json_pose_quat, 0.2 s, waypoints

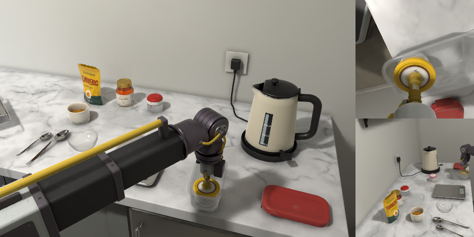R 165 -715 966, 0 0 -100, 67 -74 0, 40. Camera -372 -346 1589, 75 -39 -54, -47 -88 0
{"arm": {"position": [0.165, -0.715, 0.966], "rotation": [0.001, -0.934, -0.358, 0.000], "gripper": 0.040}}

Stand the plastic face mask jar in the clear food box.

{"arm": {"position": [0.166, -0.715, 0.981], "rotation": [0.002, -0.935, -0.355, -0.001]}}
